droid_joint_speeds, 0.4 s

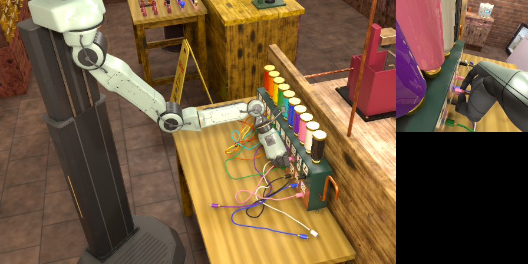R joints -43 32 64 -32 -76 101, 660 411 132, 23 36 -90, 68 -72 -11, 2, tips 21 40 128, 25 68 131, 8 55 75, -14 52 67. Torso joints 733. Base. Camera 1252 -810 1331, -52 60 -61, 78 62 -6

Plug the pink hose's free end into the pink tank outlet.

[-0.01, 0.03, -0.06, -0.02, 0.03, 0.09, 1.00, 0.003, 0.021, -0.014, 0.003, -0.018, -0.013, 0.000, 0.000, 0.000, 0.000, 0.000, 0.000, 0.000, 0.000, 0.000, 0.000]
